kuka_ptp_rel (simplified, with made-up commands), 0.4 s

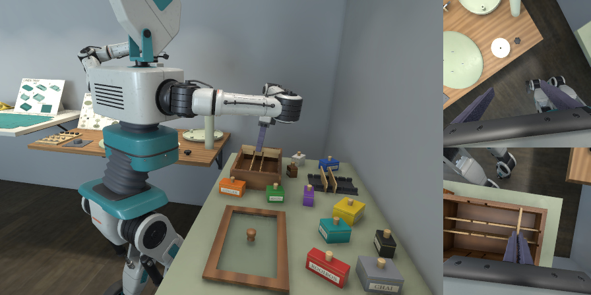R joints 83 53 -82 95 94 -91 -74, 473 -256 88, -6 13 -99, 90 44 0, 4. L joints 141 66 -114 113 -63 104 -134, 359 320 276, 0 0 -100, 0 -100 0, 128. Torso joints 326. Camera -531 -839 480, 74 59 -32, 62 -78 2

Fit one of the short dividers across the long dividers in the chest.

R: PTP_REL {A1 -0.41, A2 0.00, A3 -0.22, A4 -0.03, A5 -0.59, A6 0.41, A7 -0.14}
R: GRIP(0.3)
L: PTP_REL {A1 -0.03, A2 -0.09, A3 0.00, A4 -0.05, A5 0.02, A6 -0.02, A7 0.02}
